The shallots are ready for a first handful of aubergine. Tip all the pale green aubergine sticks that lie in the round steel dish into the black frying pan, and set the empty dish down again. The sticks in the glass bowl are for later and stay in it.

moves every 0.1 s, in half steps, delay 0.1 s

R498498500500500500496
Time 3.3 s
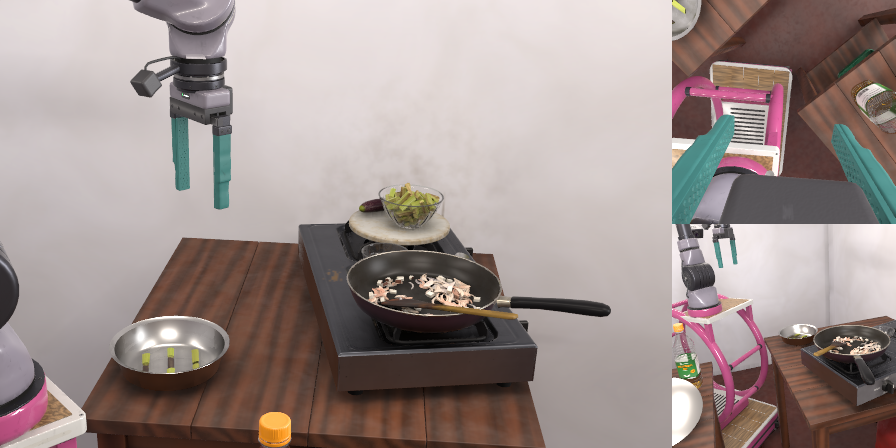C522 R460603520500600500568500426080e377512478

R501504516500498500500
R509512543502496502492
R515524565504492506500
R518536580505488508496
R518546588507486511500
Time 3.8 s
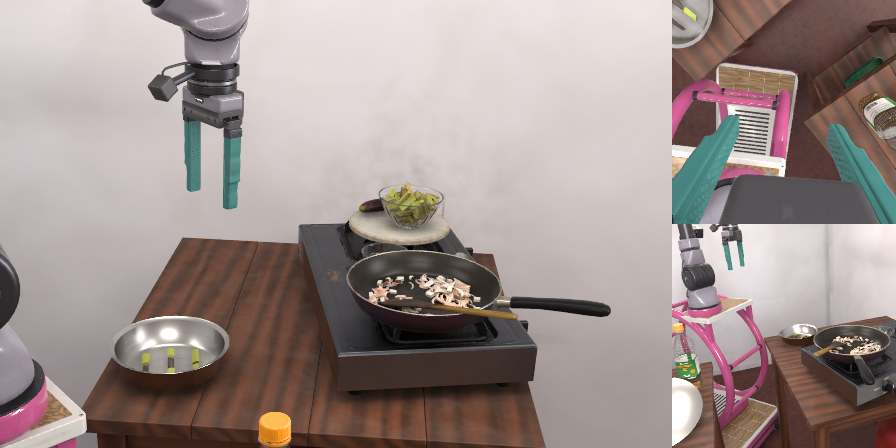C522 R463607530497600501571503429068e384511482

R516552587507486511496
R516558583507486511500
R514564581509484511496
R512568579509482513500
R509570573509482513496
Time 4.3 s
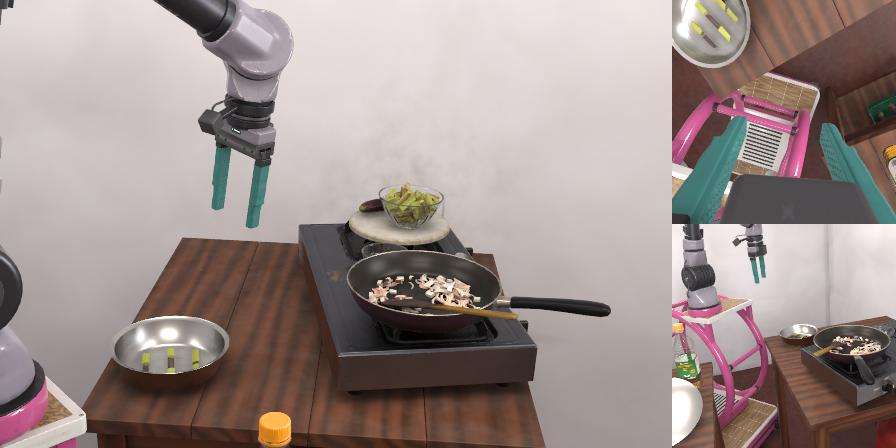C522 R468623553485599506579516441060e406512497

R507574571509482513500
R505576567511482511496
R501580564509484511500
R500580560509484513500
R496584558509484513500
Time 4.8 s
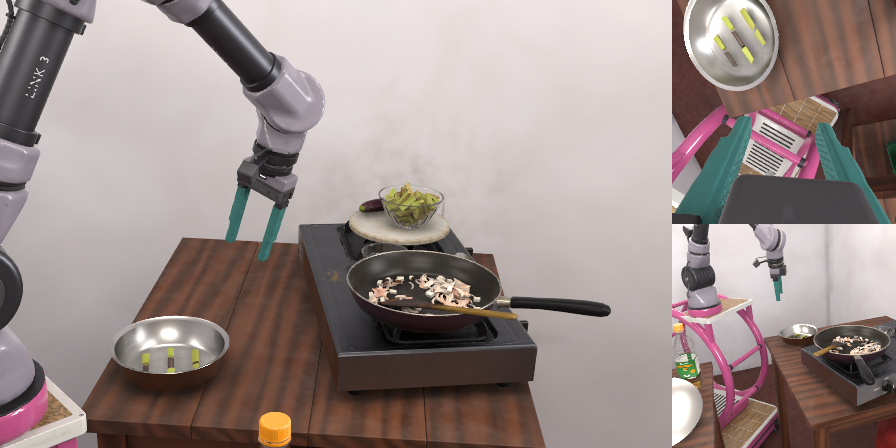C522 R469645571472595510585529456052e429521514

R494586554509484511500
R490586551509484511500
R486588547507486511497
R483590541507488509500
R477592538507488509500
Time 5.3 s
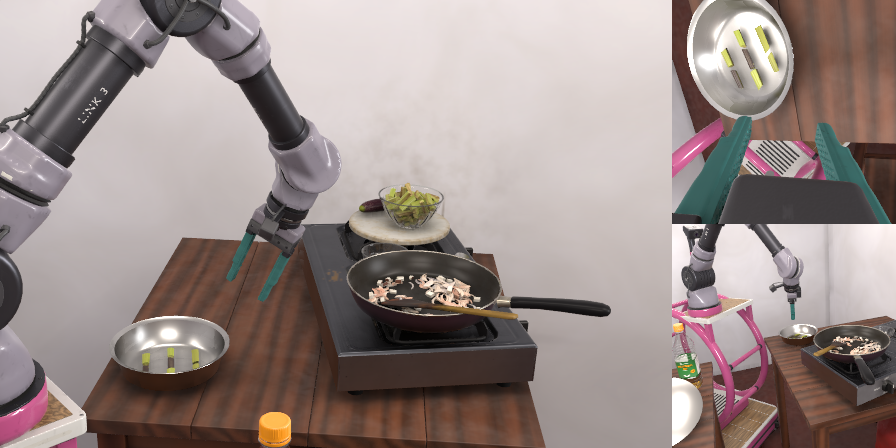C522 R467669585460591511586542471052e449537528

R474590532506490506500
R470584526
R471570518502498500500
R475554512
R483534507
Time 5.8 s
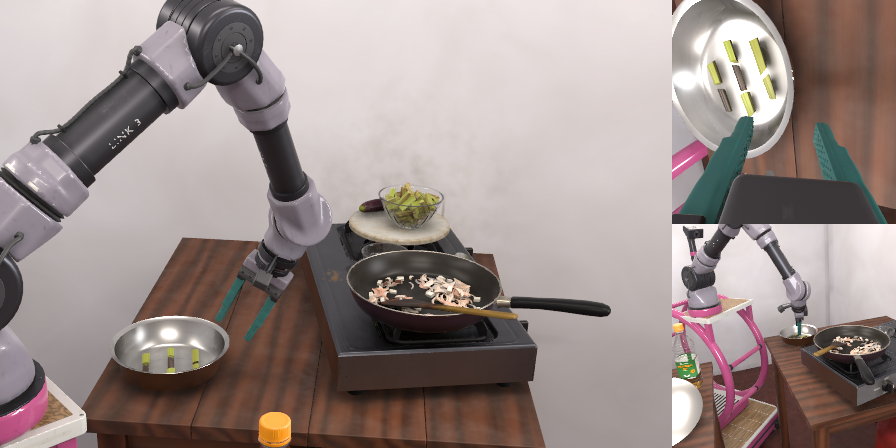C522 R460692593455589511586547478049e461553539

R490512501
hold
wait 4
R498496500
hold
hold
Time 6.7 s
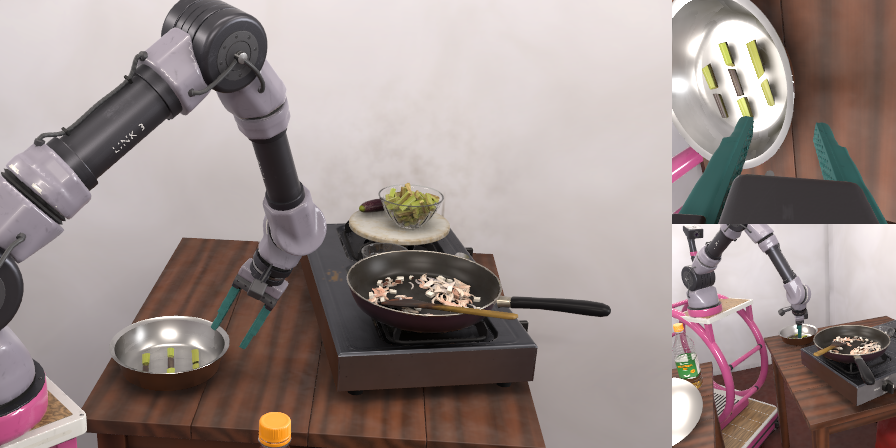C522 R459695593455589512586546478049e462556540

R496500500
R492512501
R486528503
R482540505
R480542504
R480540504
